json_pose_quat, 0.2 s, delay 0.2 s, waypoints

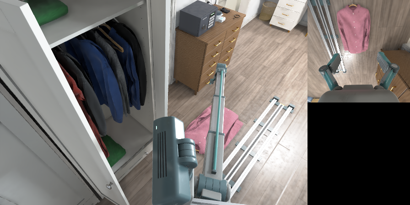R 1048 -141 801, 0 0 -100, 60 80 0, 96. Base. Camera -304 210 2150, 63 11 -77, 13 -99 -3
{"arm": {"position": [1.048, -0.141, 0.801], "rotation": [0.000, 0.317, 0.949, -0.001], "gripper": 0.096}, "base": [0.000, 0.000, 0.000]}

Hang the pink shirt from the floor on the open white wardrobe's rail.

{"arm": {"position": [1.048, -0.141, 0.757], "rotation": [0.000, 0.315, 0.949, 0.000]}}
